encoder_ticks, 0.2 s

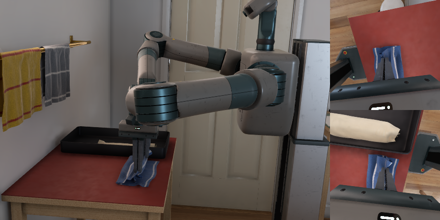R joints 104 4 -114 108 96 -64 10, 480 69 45, 1 0 -100, -100 0 -1, 3. L joints 90 48 -99 127 84 -83 -11, 480 219 45, 0 0 -100, 100 0 0, 3. Torso joints 624. Base. Camera 275 1408 539, 10 -97 -23, -99 -11 3
3227,2093,751,3274,3142,1317,2160,3,3068,2597,920,3489,3002,1106,1920,3,624,0,0,2048

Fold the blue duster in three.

3208,2087,736,3277,3115,1329,2177,5,3046,2597,907,3494,2972,1120,1929,0,623,0,0,2048
